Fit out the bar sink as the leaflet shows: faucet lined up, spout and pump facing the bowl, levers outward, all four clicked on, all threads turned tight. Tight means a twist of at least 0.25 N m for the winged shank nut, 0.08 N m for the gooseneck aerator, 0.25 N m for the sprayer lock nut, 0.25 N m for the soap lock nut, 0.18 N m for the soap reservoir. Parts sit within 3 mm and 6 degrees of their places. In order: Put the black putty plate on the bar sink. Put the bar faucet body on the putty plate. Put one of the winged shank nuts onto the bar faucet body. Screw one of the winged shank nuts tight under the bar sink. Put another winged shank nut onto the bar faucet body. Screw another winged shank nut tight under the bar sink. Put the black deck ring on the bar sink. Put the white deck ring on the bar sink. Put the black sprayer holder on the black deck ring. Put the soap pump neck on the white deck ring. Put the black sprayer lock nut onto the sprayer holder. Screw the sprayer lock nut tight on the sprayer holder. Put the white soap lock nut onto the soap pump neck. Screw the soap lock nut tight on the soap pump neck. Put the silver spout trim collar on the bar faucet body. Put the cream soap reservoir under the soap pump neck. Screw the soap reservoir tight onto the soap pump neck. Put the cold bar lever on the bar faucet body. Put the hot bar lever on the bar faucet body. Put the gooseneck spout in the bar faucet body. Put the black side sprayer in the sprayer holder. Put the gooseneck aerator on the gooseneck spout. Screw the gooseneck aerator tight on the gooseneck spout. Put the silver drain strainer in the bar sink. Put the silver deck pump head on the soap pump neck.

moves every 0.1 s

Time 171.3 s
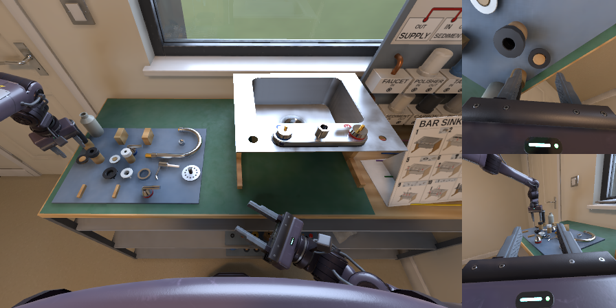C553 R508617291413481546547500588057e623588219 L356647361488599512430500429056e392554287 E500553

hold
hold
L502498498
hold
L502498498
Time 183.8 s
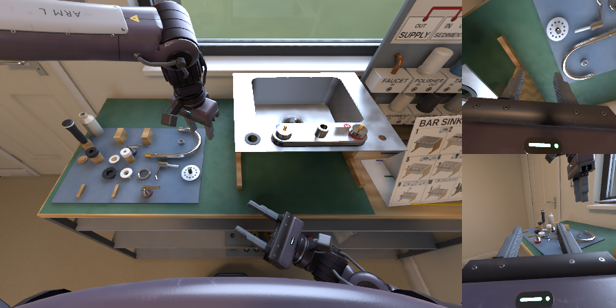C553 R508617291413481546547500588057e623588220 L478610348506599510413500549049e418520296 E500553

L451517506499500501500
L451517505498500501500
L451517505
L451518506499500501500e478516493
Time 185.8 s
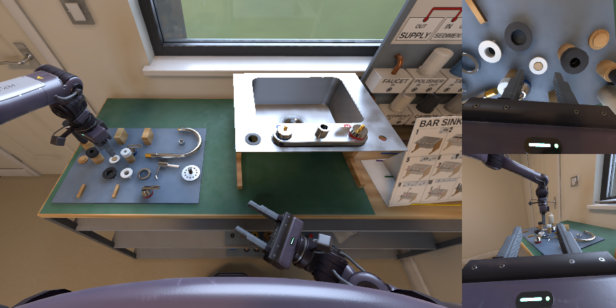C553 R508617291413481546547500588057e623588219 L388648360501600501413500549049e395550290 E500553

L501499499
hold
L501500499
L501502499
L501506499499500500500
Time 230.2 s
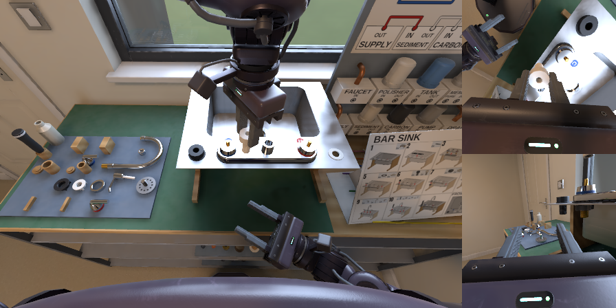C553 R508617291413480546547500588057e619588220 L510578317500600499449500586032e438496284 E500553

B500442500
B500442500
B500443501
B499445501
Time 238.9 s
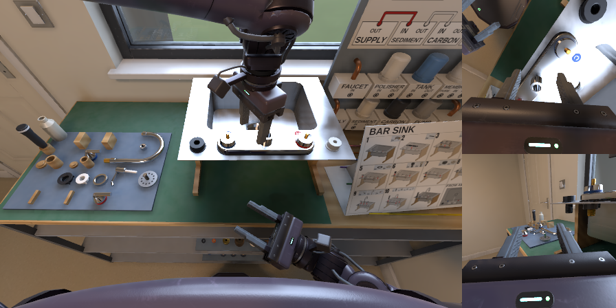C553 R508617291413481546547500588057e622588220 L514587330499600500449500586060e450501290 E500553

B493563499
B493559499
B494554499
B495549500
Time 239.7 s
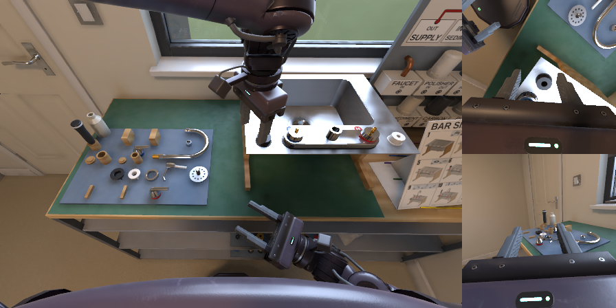C553 R509617291413481546547500588057e624588220 L515587330500600500449500586060e452502290 E500553

B499507500
hold
hold
hold
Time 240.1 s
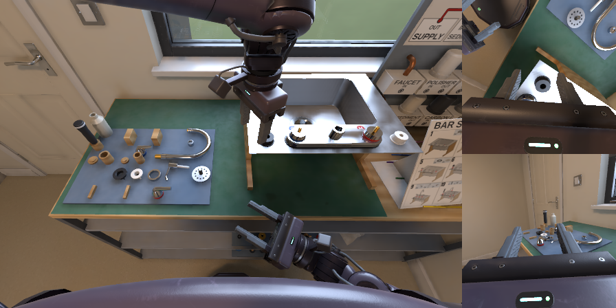C553 R508617291413480546547500588057e622588220 L514587330499600500449500586060e450502290 E500553

hold
hold
L490503500
L481508501
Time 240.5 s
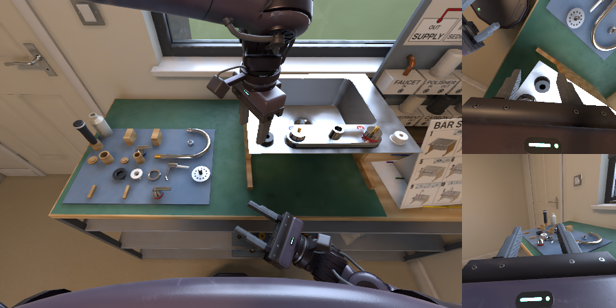C553 R508617291413480546547500588057e622588220 L513588330499600500449499586060e449502290 E500553

L470514502
L462518504
L456520505
L453521504
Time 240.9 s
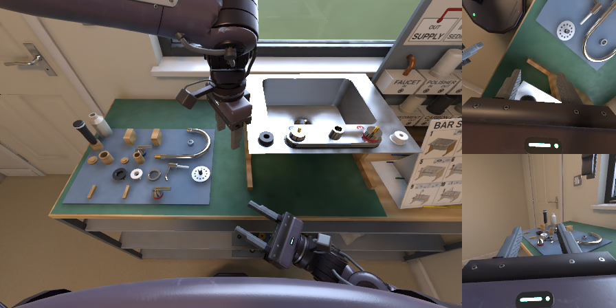C553 R508617291413481546547500588057e622588220 L497596332499600500450500586060e436504291 E500553

L451522504
L452522505
L453522505
L452522505e466517498
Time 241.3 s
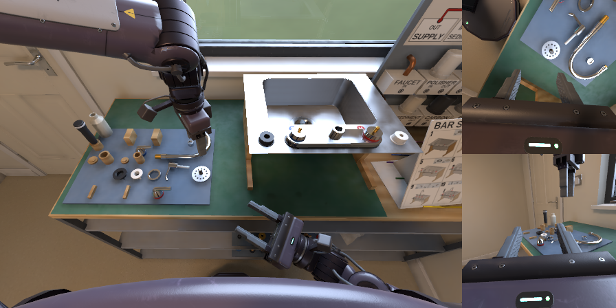C553 R508617291413481546547500588057e623588220 L476606334499600500450500586060e421508290 E500553

L452522504e462526500
L452523504e465526498
L452523505500500500500e467525494
L452522505e470523492
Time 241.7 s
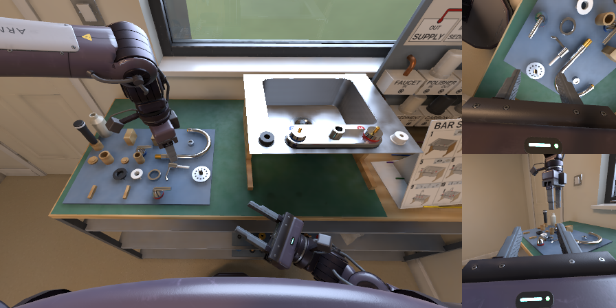C553 R509617291413481546547500588057e623588220 L455616336500600500450500586060e405519288 E500553

L453522505e472524491
L453521505e476522490
L453522505e478522489
L453522505e480522489
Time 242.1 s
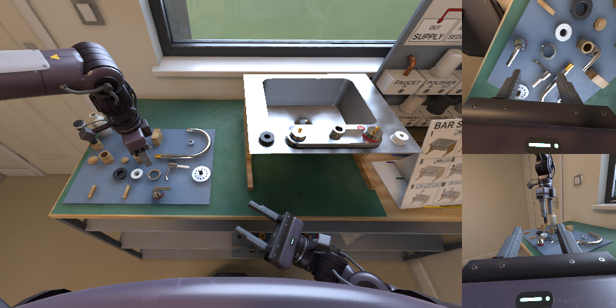C553 R509617291413481546547500588057e623588220 L434627339500600500450500586060e393530283 E500553

L453522505e482522489
L453522505e485521490
L454522505
L456522505e492518495
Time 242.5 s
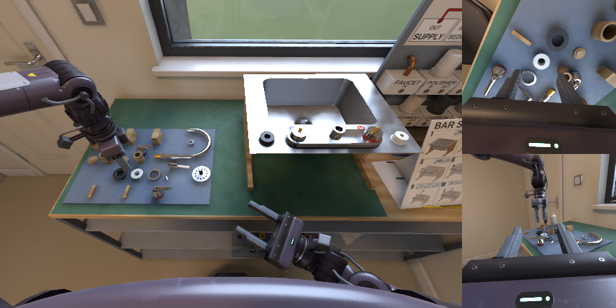C553 R509617291413481546547500588057e623588220 L413637342500600500450500586060e387538279 E500553

L463521504e494518497
L472519502e496514498
L484514501e499511501
L493510500e500509502
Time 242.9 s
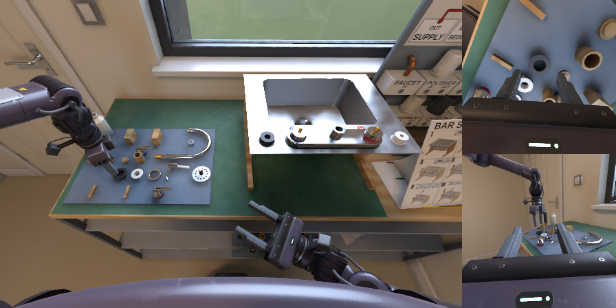C553 R509617291413481546547500588057e623588220 L400646343500600500450500586060e385545278 E500553

L498505499
hold
hold
hold
L501499499500500499500
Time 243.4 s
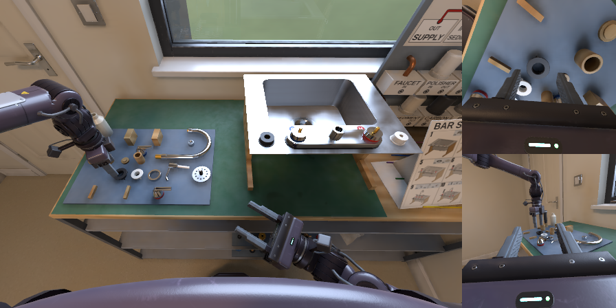C553 R509618291413481546547500588057e623588220 L399648343500600500449500586060e384547278 E500553

L501501499
L502504500
L503508500
L503512499
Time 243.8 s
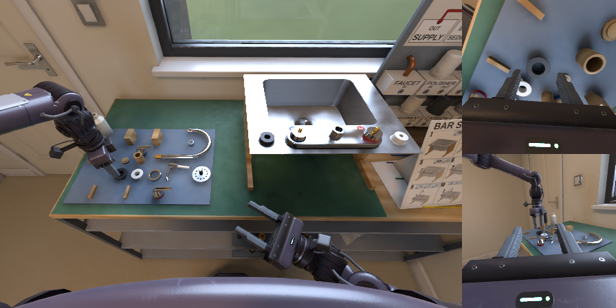C553 R509618291413481546547500588057e623588220 L400650344501600500449500586060e385548278 E500553

L502514499
L502516499
L501515499
L501512499
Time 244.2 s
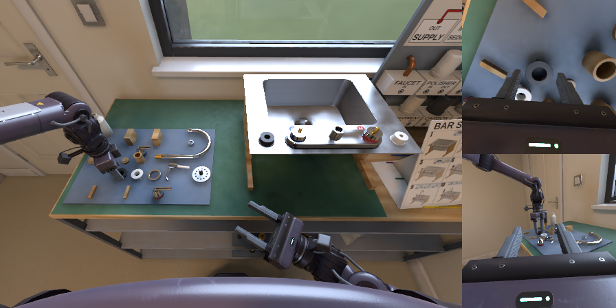C553 R509618291413481546547500588057e623588219 L400657343501600500449501586060e386551280 E500553

L501509499
L500505499
L500502499
hold
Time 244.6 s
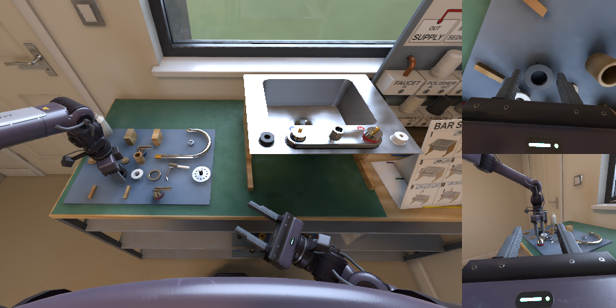C553 R509618291413481546547500588057e623588219 L401660343501600500449500586060e387552281 E500553

hold
L501499499500500500460
L501499499500500500460
L500499499500500500460
L500499499500500500460
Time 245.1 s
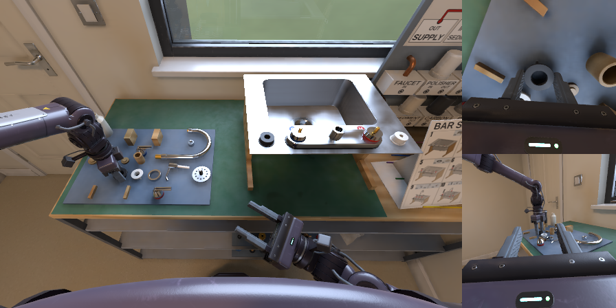C553 R509618291413481546547500588057e623588219 L401660343501600500450501586048e387552281 E500553

L500499499500500500490
L501499499501500500490
L501499499501500500490
L500499499500500500500
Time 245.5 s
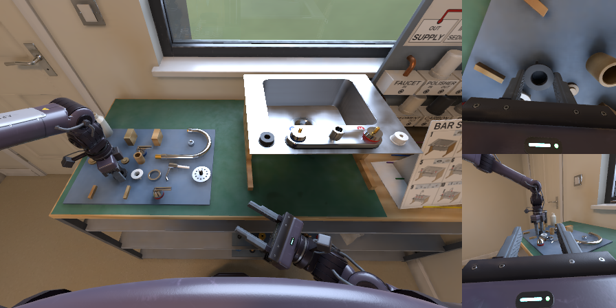C553 R509618291413481546547500588057e623588219 L401660343501600500450500586046e386552281 E500553

L500499499
hold
hold
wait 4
L502499500
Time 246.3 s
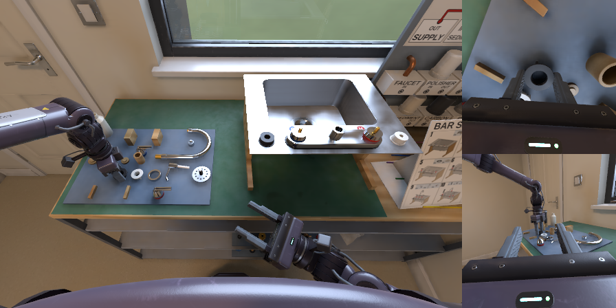C553 R509618291413481546547500588057e623588219 L401660343501600500449500586046e386552281 E500553

hold
hold
hold
R497499510500504500508 L500493499
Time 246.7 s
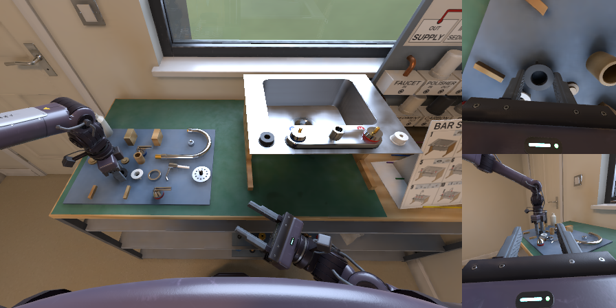C553 R508618291414481547548500588057e623588219 L401660344501600500450500586046e387552281 E500553

R494499521500508500500 L502487498
R493499524500510500500 L507483496500499500500
R494500523500509500500 L515480494500498500500
R497499513500505500500 L525479491500497500500
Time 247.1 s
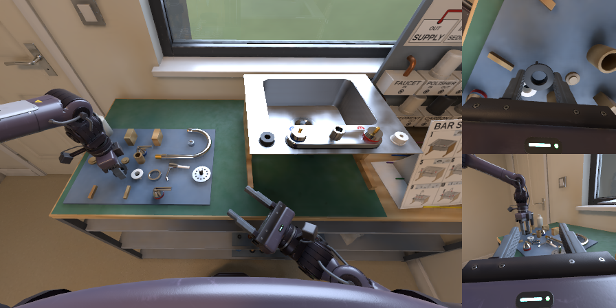C553 R506618301420480557558500581065e617597218 L404653342501600500448500586046e385549279 E500553

R500499503 L535480486500496500500
L542481484500495500500
R501500499 L546482483499495500500e505492506
L547483483499495500500e507493509
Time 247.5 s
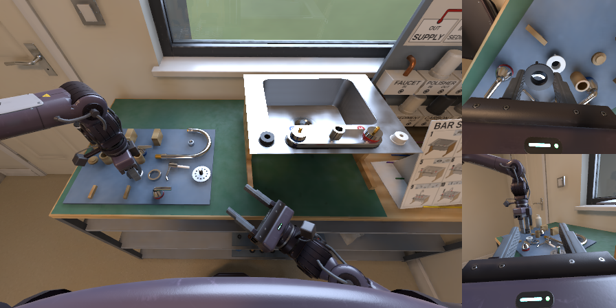C553 R505617302421481558559500581065e616598218 L424644335501600500441500581046e385546279 E500553

L547484482500495500500e508495510
L547484482500494500500e510493512
L546483482500494500500e515493516
L547483482500495499500e518488517
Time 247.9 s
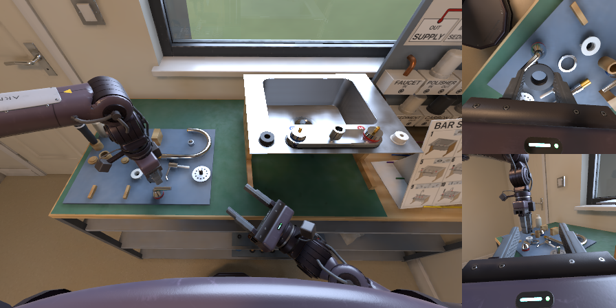C553 R505617302421481558559500581065e616598218 L445637328500600501435500576046e389543284 E500553

L547483483500495499500e522484519
L546483482499494500500e525485520
L547483482500494500500e529482520
L546484482500495499500e530482518
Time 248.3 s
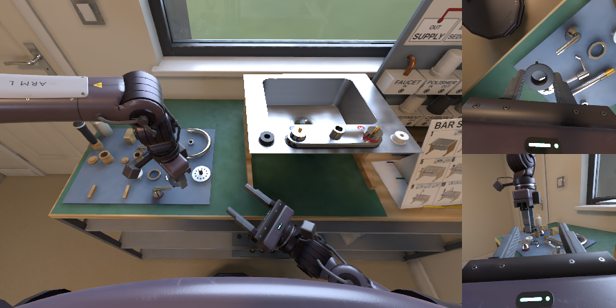C553 R505617302421481558559500581065e615598217 L466629320500600501428500570046e400536292 E500553

L546483483500495499500e534481517
L546483483500494499500e537480515
L545483482500494500500e537485514
R500499499 L543485483500495500500e535491513
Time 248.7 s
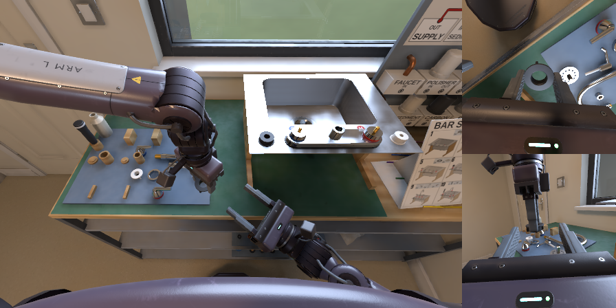C553 R505617302421480558559500581065e615598218 L483623314501600501423500564046e415527299 E500553

L539486485500496499500e532493510
L530489488500497499500e527490505
L520492491500497500500e521488501
L509496495e511491499
